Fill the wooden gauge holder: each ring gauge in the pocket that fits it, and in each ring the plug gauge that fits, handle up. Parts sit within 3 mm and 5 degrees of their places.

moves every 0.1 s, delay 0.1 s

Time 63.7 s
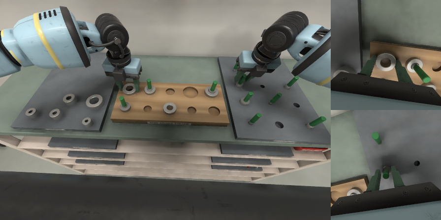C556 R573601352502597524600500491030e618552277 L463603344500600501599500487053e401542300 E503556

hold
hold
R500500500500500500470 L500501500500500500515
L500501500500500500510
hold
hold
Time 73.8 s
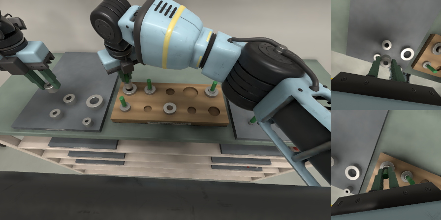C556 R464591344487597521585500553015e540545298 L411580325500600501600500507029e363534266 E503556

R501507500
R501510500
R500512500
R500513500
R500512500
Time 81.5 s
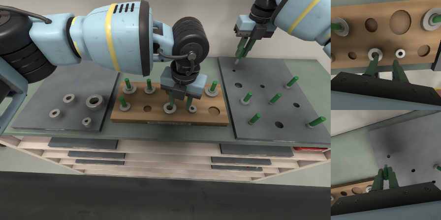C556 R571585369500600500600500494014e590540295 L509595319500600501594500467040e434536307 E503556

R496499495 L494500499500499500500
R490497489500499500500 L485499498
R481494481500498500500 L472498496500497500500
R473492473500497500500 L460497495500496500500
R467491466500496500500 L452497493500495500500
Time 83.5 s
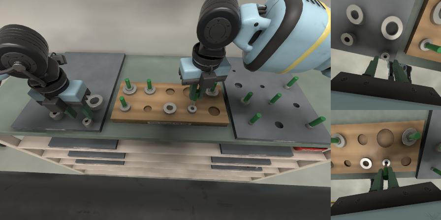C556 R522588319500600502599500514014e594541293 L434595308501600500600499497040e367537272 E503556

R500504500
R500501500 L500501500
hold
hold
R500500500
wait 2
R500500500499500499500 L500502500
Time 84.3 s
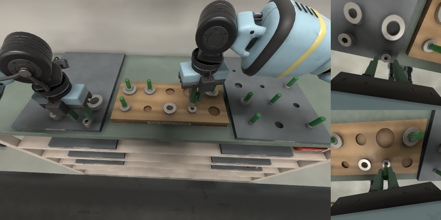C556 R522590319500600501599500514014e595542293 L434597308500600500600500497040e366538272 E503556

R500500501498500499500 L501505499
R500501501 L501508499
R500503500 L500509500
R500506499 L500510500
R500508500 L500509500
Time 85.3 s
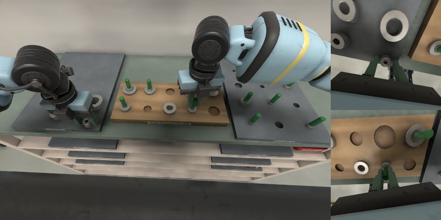C556 R522597319501600500599499514014e594546293 L434603308500600500600500497040e367541272 E503556

R500502500
hold
hold
R500500500500500500516 L500500500500500500460
hold
hold
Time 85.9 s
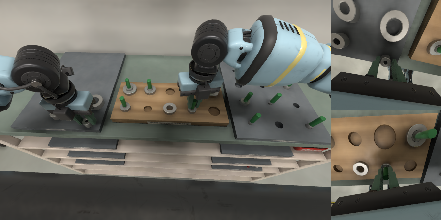C556 R522598319501600500599499514023e594547293 L434603308500600500600500497027e367541272 E503556

hold
R500496500 L500496500
R500489500 L500489500
R502477500e502485500 L505479502
R505465500e503479499 L514469504500501500500e509485512
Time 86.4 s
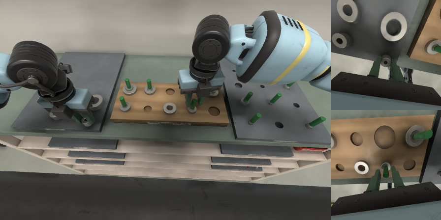C556 R522595319500600500599500514030e594546293 L434600308500600500600500497027e367540272 E503556

R508464501e504480498 L518469506e513484516
R509474501499501500500 L518479506500502500500e513489515
R507487501499501500500 L512491503
R503494501 L505497502
hold
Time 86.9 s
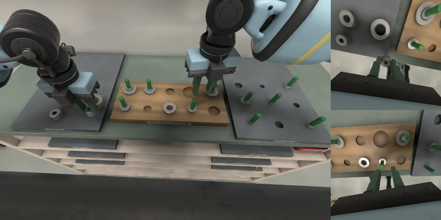C556 R525581319500600499599500513030e596538292 L442589310500600500600500495027e372534278 E503556

L500500500
hold
R504500500 L502498500
R510501501500501500500 L505495501
R523501503500502500500 L512493504500501500500
R537501504500503500500 L522493507500503501500
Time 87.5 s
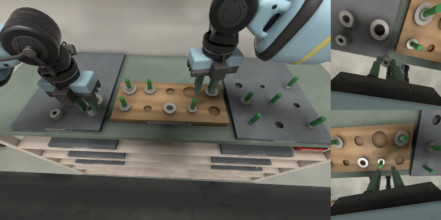C556 R528581320501600499599500513030e598538292 L443588310501600500600499495027e373534279 E503556

R548502506500505500500 L531493509501504501500
R553502507500507500500 L538493511501505500500
R554502506500507500500e534500473 L541495512501506499500e533493526
R554502506501508500500e532499472 L541496512500507499500e536493524
R554502506501508500500e529500472 L541498512500506500500e536495522
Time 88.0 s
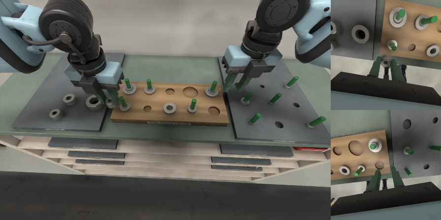C556 R552582323500600499600500503030e615540280 L460585316500600501599500487027e387531291 E503556

R554502506500508500500 L540503512501506500500
R554502507500508500500 L536510511501505500500
R554502507500507500500 L528518509500503499500
R549503506500506499500 L519522506500502499500
R541504505500505499500 L510522503
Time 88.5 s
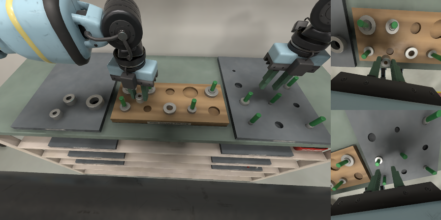C556 R581584326499600500599501489030e628541266 L479588322500600501597500478027e405532301 E503556

R529508503 L504519501
R517514502 L501516500
R508515501500501500500 L500512500
R503511500e502500497 L499508500
R500506500
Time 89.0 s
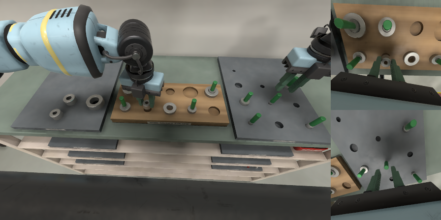C556 R595589327500600500599500484030e632543260 L482598322500600501597500477027e408538302 E503556

R499502500 L500501500
L500500500
hold
hold
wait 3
R500504499
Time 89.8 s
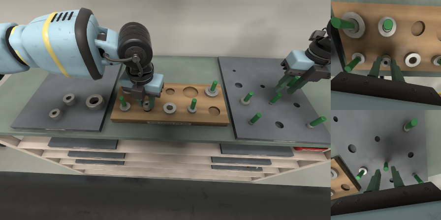C556 R595590327500600500599500483030e632542260 L482599322500600501597500477027e408538302 E503556

R499508499 L500500499499500501500
R500513499
R500516500 L501502500499500500500
R501517500 L500504500
R500515500 L500505500
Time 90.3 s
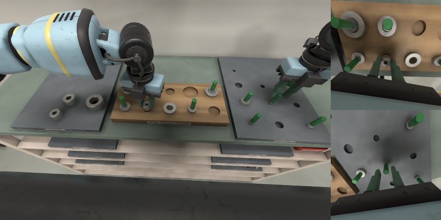C556 R595596327500600500599500483030e632544260 L482600322500600500597500477027e408538303 E503556

R500511500 L500506500
R500507500 L500506500
L500506500
R500501500 L500505500
hold
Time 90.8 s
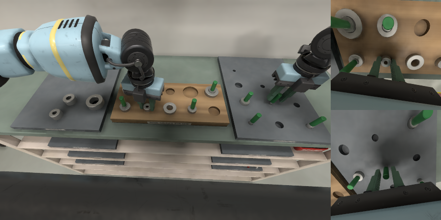C556 R595600327500600500599500483030e632546260 L482603322500600500597500477027e409540303 E503556

hold
R500500500500500500470 L500501500500500500519
hold
hold
hold
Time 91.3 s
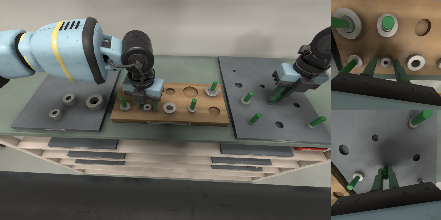C556 R595600327500600500599500483014e632546260 L482603322500600500597500477046e409541303 E503556

R500499500 L500498500e501495500
R500493500 L500492500
R499484500 L499484500
R495472499 L494473499
R489464499500499500500 L489465499500499500500
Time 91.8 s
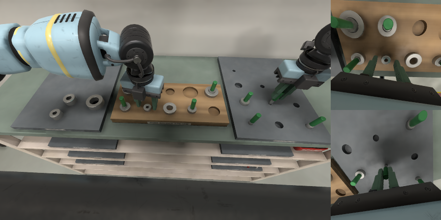C556 R595596327500600500599500483014e632545260 L482599322500600500597500477046e408538303 E503556

R486471499 L486470499
R487483499500499500500 L487482499500499500500
R492493500 L493493500
L498497500
hold
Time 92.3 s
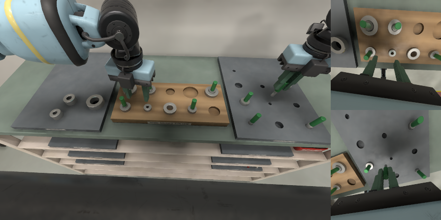C556 R589585327500600500599500485014e631542263 L476588322500600500598500478046e403533300 E503556

hold
R497494500 L498498500
R491489499500499500500 L494496500
R476488498500498500500e493492510 L485496499500499500500
R462490498500497500500 L477498498500498500500
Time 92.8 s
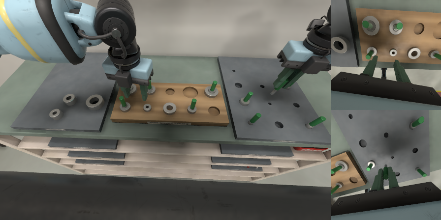C556 R586582327500600500599500486014e630541263 L474587322500600500598500478046e402532300 E503556

R452492497500495500500 L469500497500496500500
R448495497500495500500 L464502497500495500500e471499483
R446497497500494500500 L462503497500495501500
R447497497501493500500 L462502497500495500500
R447497496501493501500e472495525 L462502497500495500500
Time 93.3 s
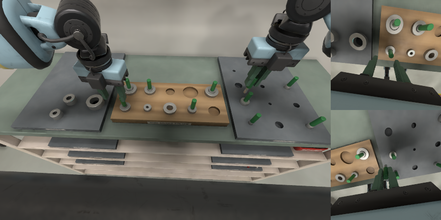C556 R560579325500600500600500495014e620538276 L457587320500600500599500486046e388532292 E503556

R447497496500493501500 L461502497500494500500
R447497496500493500500 L461502496500493501500
R447497497500492500500 L462502497500494501500
R447497497501492500500 L462502497500494500500e478500474
R447496497501493501500 L462503497500494500500
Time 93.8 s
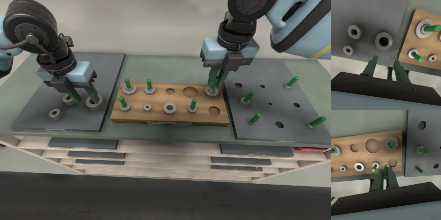C556 R532577323500600501600500509014e602536289 L436588318500600500600500497046e372535279 E503556

R447496497500493501500 L462502497500494500500
R447498496500493500500e455494515 L462503497499494500500
R447497496501493500500e454492512 L463502497500495500500
R447498497501494500500e453495509 L465502497500496500500
R449502497500495501500e452499507 L469503497500496501500
